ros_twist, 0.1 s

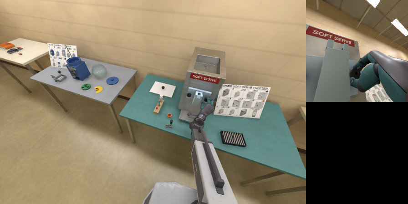R 765 41 270, 99 8 -11, 14 -55 83, 26, tips 16 28 122, 24 68 123, 7 69 123, -9 29 72, -17 31 62. Base. Head 21 48. Camera 27 200 961, 62 24 -75, 36 -93 0

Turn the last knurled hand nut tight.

twist: {linear: {x: -0.003, y: -0.004, z: 0.000}, angular: {x: 1.74, y: -0.01, z: -0.04}}
gripper: {position: 0.011}
thumb: {thumb_x: 0.000, thumb_y: 0.000, thumb_z: 0.000}
index: {index_x: 0.000, index_y: 0.000, index_z: 0.000}
middle: {middle_x: 0.000, middle_y: 0.000, middle_z: 0.000}
ring: {ring_x: 0.001, ring_y: -0.003, ring_z: -0.011}
little: {little_x: 0.000, little_y: 0.007, little_z: -0.012}
cmd_vel: {linear: {x: 0.000, y: 0.000}, angular: {z: 0.00}}
head: {pan: 0.00, tilt: 0.00}
